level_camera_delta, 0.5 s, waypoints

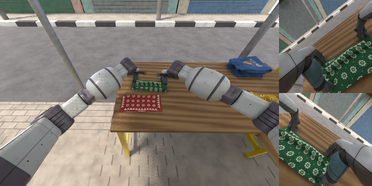R 191 596 630, 0 100 0, 2 0 100, 75, tips 21 9 153, 30 107 155, 6 103 154. L -34 596 656, -1 100 0, -11 0 -99, 78, tips 22 -7 153, 30 -105 155, 6 -106 154. Base. Head 0 48. Camera 1417, 0 74 67, 100 0 0

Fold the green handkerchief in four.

R500504494500500500519t501488500i500504500m500511501 L500504495500500500512t500503500i500495500m500489500 B500500500 E499500
